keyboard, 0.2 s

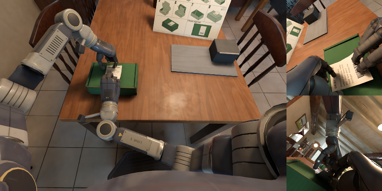R -148 484 361, -2 50 86, -1 -86 50, 0, tips 15 42 124, 24 54 124, 6 53 124, -10 43 56, -22 42 51. L -167 489 439, -12 99 -8, -97 -13 -23, 21, tips 15 -22 125, 15 -71 125, 6 -44 74, -10 -40 66, -21 -39 60. Base. Head -9 60. Camera 1338, 0 87 49, 100 0 0

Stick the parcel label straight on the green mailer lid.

L> f3
